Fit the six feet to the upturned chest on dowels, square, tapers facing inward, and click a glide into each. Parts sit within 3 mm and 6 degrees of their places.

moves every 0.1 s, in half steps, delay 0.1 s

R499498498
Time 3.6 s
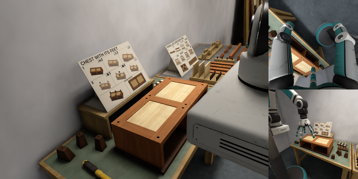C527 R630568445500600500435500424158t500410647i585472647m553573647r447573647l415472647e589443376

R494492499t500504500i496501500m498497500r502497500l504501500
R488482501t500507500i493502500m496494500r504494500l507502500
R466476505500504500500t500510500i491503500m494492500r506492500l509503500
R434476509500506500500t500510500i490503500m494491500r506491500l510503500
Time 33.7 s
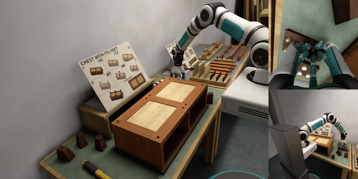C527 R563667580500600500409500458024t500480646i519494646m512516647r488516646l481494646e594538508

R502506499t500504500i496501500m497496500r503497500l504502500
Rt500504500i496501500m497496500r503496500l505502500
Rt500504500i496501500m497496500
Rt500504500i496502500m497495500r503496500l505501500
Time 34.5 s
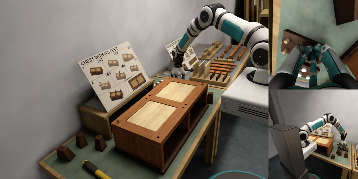C527 R563668580500600500409500458007t500488647i511496648m507509649r493509648l489497648e594538509

Rt500502499i497501498m497496497r502497498l504501498
Rt500506496i492502494m493491493r505493494l510503494
Rt500511494i487504490m490487490r508489490l515506490
Rt500512493i484505489m489485489r510487489l518506488
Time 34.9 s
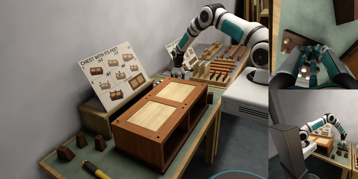C527 R563668580500600500409500458005t500489646i510497647m506508647r494508647l490496647e594539509

R502492499l517506489
R502488499i485505491r509487491
R502480499
R500474500
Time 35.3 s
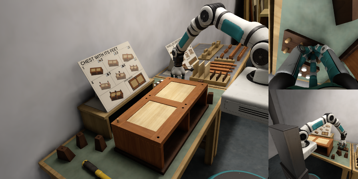C527 R564666580500600500409500458004t500489646i510497646m506508647r494508647l490497647e594537508

R500470500
R500474497
R500484497
hold
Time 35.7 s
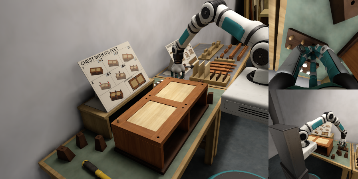C527 R563661580500600500409500458004t500489646i510497647m506508647r494508647l490497647e594534507

hold
R500482497500498500500
R501464494500496500500
R499434488500492500500
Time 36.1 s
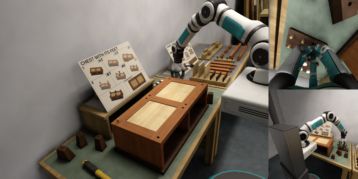C527 R563656579500600500410500456004t500489646i510497647m506508647r494508647l490497647e595531506

R496410481500490500500
R489394466500486500500
R483394445500482500500
R479402426499480498500
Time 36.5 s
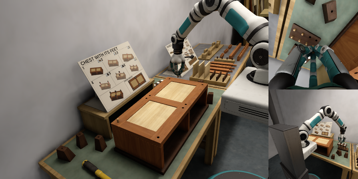C527 R561637572500600501415500447004t500489646i510497647m506508647r494508647l490497647e596515496

R474416412497478500500
R468432399498476501500
R467446390498476501500
R466458385499474498500
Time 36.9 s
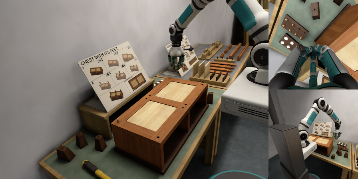C527 R554621551499600500426500433004t500489646i510497647m506508647r494508647l490497647e598499479

R464466382499472498500
R464476379498472501500
R464482379498472501500
R464488379498470501500
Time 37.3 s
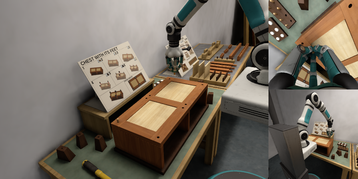C527 R545615521500600501444500417004t500489646i510497647m506508647r494508647l490497647e599490463

R464490379497470500500
R464492379497470500500
R464492379498470501500
R464492379498470501500
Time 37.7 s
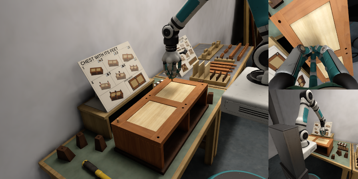C527 R538614497500600500462500407004t500489646i510497647m506508647r494508647l490497647e601486450

R464492379498470501500i485504491l517505490
R464492379498470501500
R464490379498472501500
R464492379497474502500
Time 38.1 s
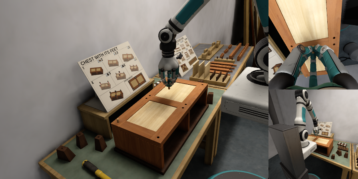C527 R530612471500600501484500401004t500489646i510497647m506508647r494508647l490497647e602484441

R462492381497474502500
R462492381498474501500
R461494379498476501500
R463496378497478500500
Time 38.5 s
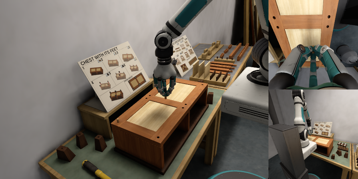C527 R520611440499600500505500400004t500489646i510497647m506508647r494508647l490497647e600484435

R463498378497478500500
R461502379498480501500
R464508382498482501500
R467514397498486501500
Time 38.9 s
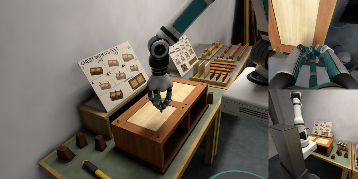C527 R513612417500600500519500402004t500489646i510497647m506508647r494508647l490497647e594486428

R473520415498492501500
R482528443
R491534472
R496528491
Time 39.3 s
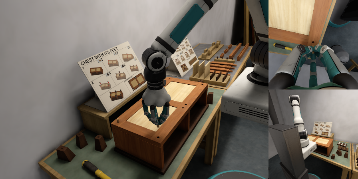C527 R509619403500600500522500403004t500489646i510497647m506508647r494508647l490497647e586490422

R500520500i485504490m490486490l517505489
R501512502498500501500
R503508500
hold
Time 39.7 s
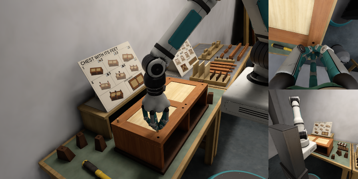C527 R509621403499600499522499403004t500489646i510497646m506508647r494508647l490497647e584491422

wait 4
R502498503
hold
hold
hold
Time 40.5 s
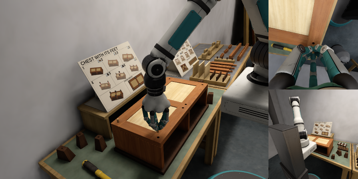C527 R509622404499600499522499403004t500489646i510497646m506508647r494508647l490497647e584491422

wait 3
R503508500
R504518499500498503500
R504522499
R503520500
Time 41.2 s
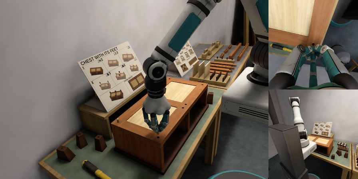C527 R509626403498600499523500403004t500489646i510497646m506508647r494508647l490497647e582492421

R503516500
R503510500
R503508500
R501508502
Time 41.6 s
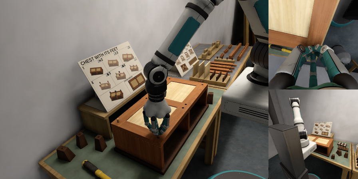C527 R509628403498600499523500403004t500489646i510497646m506508647r494508647l490497647e581493421

R501508502
R504506502
R504504502
hold
Ri485503491l518505488
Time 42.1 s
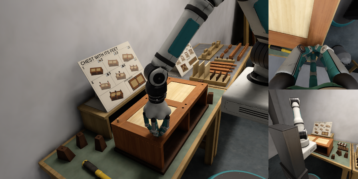C527 R509629403498600499523499403004t500489646i510496646m506507647r494508647l490497647e580494421

hold
R503504500t500514491i482504488m488484487r511484487l521506485
R503512500t500521485i472508478m482475477r517476477l531510475
R504518502t500525482i467510472m479471471r519472471l535511469
R504524502t500525482
R504528502m479471471l535511469
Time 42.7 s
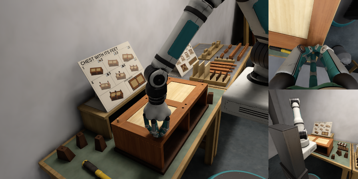C527 R509632403498600499523500403003t500490646i509497646m506507647r495507646l491497647e578495420

R504528502
R504528502i467511471m478471468r520472471l534511469
R504526502
R504528502
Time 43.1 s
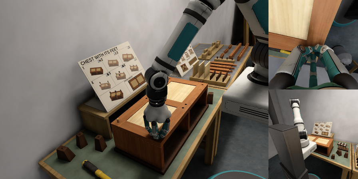C527 R509633403497600499523500403002t500490646i509497646m506507647r495507646l491497646e577495420

hold
R504526502
R504516502
R504504502
R504498502
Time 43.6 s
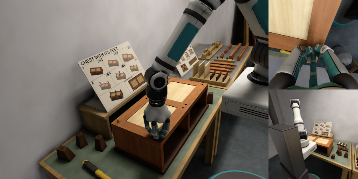C527 R509633403498600499523500403003t500490646i509497646m506507647r495507646l491497646e578495420

R504494502
hold
hold
hold
Rt500513492i482506488m488483487r511484487l519506487
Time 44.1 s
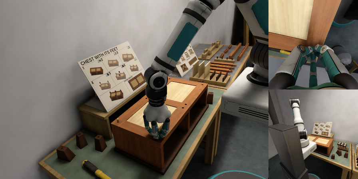C527 R509632403498600499523499403004t500489646i509497646m506507647r494508646l490497647e578495420

R503494500t500499500i499500500m500499500r500499500l501500500
Ri501500500m500501500r500501500l499500500
Rm500500499
Rt500500499i500500499m500500499r500500499l500500499
Rt500499499i500500499m500500499r500500499
Rt500495499i504498499m503503499r498503499l496499499
Rt500491500i508497500m506508499r495507499l492497499
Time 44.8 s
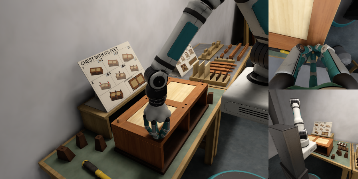C527 R509632403498600499523500403010t500486646i512496646m507510647r493510647l487496647e578495420

Rt500494500i507498500m505507499l491497498
Rt500497501i505499501m503505500r497505501l495498500
hold
Rr500500501
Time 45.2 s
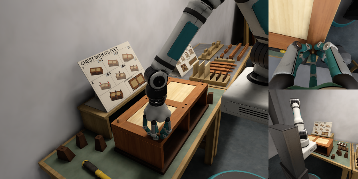C527 R509632403498600499523500403024t500480646i519494646m512516646r489517647l480493646e578495420

R501490502t500499500i502500500m501502500r499501500l499500500
R501476502l499500500
R506466511500502500500
R515462529500506500500t500499500
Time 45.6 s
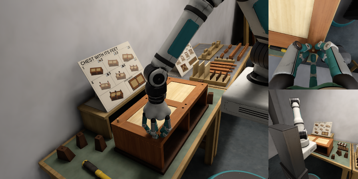C527 R509628404498600499523500403026t500479646i520494646m513517646r488517647l480493646e581493421

R521464557500508500500
R531472587500512500500
R539480608499516498500
R541488617499518498500
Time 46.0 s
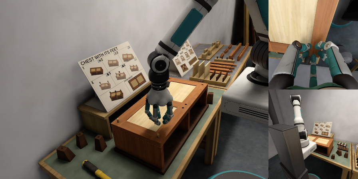C527 R516621425498600498512498401027t500479646i520494646m513518646r488517647l480493646e589488429

R540494620502520499500
R542498619502522499500
R542498619502524499500
R540500620502526499500
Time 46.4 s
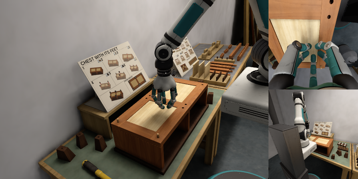C527 R524621448499600498497498400027t500479646i520494646m513518646r488517647l480493646e595486437

R540502620502526499500
R540504620502528499500
R542504621502528499500
R542504621503528500500
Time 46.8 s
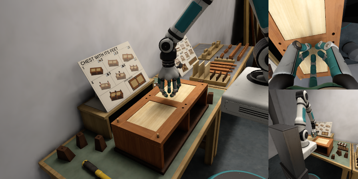C527 R532622474499600498477498403027t500479646i520494646m513518646r488517647l480493646e597486445

R542502621503530500500
R540504620502530499500
R539504621502530499500
R540504623502530499500
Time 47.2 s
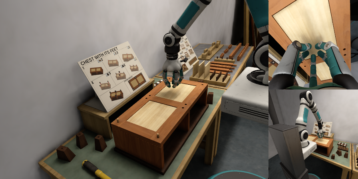C527 R541623501499600499455498411027t500479646i520494646m513518646r488517647l480493646e597488456

R542504621502530499500
R542504621502530499500
R540504620502530499500
R540506620502530499500
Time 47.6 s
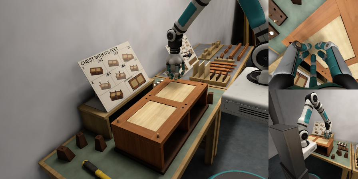C527 R550624528499600499436498423027t500479646i520494646m513518646r488517647l479493646e597493468

R542508619502528499500
R542512619502526499500
R541516617502524499500
R540522615503524500500
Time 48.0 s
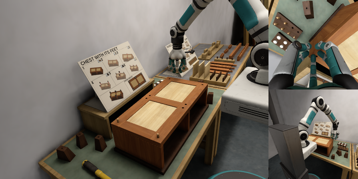C527 R558627554500600499422499438027t500479646i520494646m513518646r488517647l479493646e598503483

R538532614503522500500
R538544609502520499500
R535558599502520499500
R528572584503518500500
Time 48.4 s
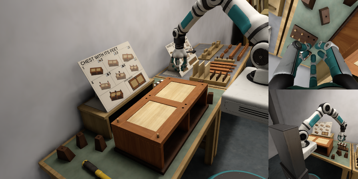C527 R566637578500600499413499451027t500479646i520494646m513518646r488517647l479493646e599519499

R520578560503512500500
R511576534503508500500
R505566516
R502552503
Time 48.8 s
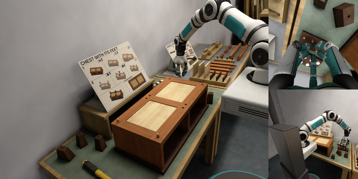C527 R570653588500600499409499457027t500479646i520494646m513518646r488517647l479493646e598534508

R500536500
R499522498
R500512497
hold
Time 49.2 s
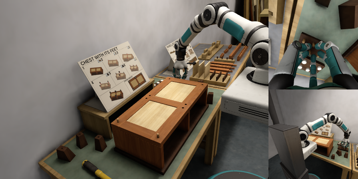C527 R570659588500600500410500457027t500479646i520494646m513518646r488517647l479493646e598538510

hold
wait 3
R499498496
hold
hold
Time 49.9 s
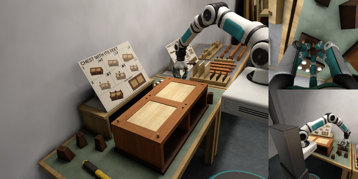C527 R569660588500600500410500457027t500479646i520494646m513518646r488517647l479493646e598537510

R500496497
hold
hold
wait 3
R499512498
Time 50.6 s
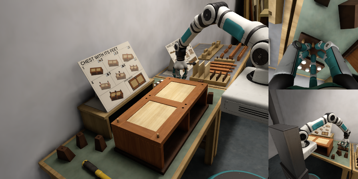C527 R569659588500600500410500457027t500479646i520494646m513518646r488517647l479493646e598537510

R499526498
R500530497
R502528499t500501500i499500500m500499500r501498500l501500500
R502522499t500505500i496501500m498497500r503496500l504501500
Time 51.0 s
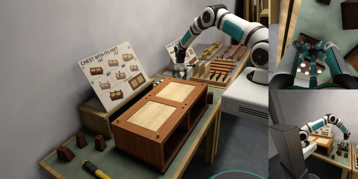C527 R569666588500600500410500457027t500479646i520494646m513518646r488517647l480493646e597542511

R502516499
R502506499t500505500i495501500m497497500r503496500l504502500
R500500497t500505500i495501500m497497500r503495500l504502500
Rt500505500i495501500m497497500r503496500l504502500
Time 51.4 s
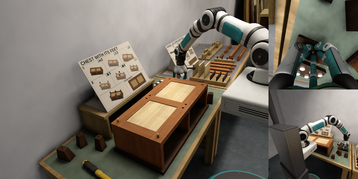C527 R569668588500600500410500457017t500485646i516495647m510514646r491513647l484495647e597543512

Rt500505500i495502500m498496500r503495500l505501500
Rt500505500i495502500m498496500r503495500l505501500
Rt500505500i495502500m498496500r503495500l505501500
Rt500500499i494502500m497496500r501499499l506502500
